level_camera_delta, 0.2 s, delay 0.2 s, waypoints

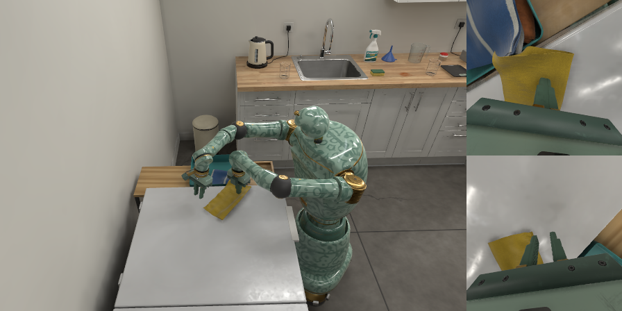R -179 1106 1124, -15 98 -9, -76 -6 65, 24. L 13 1165 1203, 0 100 0, 76 0 -65, 0. Base. Camera 1238, -1 61 79, 100 1 0

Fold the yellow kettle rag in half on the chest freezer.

R501501500499500499500 L509469496500500500500 B500500500
